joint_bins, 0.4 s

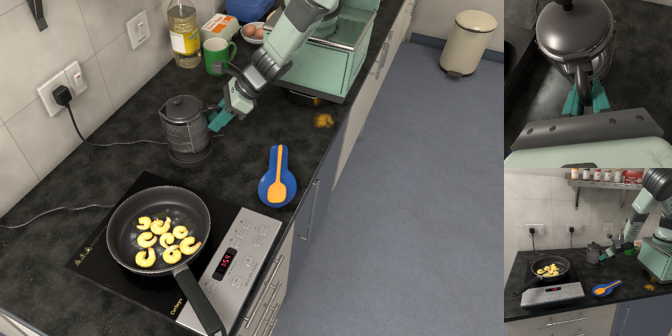R joints -32 56 -31 142 29 -29 -134, 355 -141 1006, 35 -55 -76, -84 -55 1, 20. Camera 1011 296 1713, -59 -30 -75, -44 90 -1

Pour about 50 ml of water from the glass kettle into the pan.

109 99 102 137 130 150 110 1
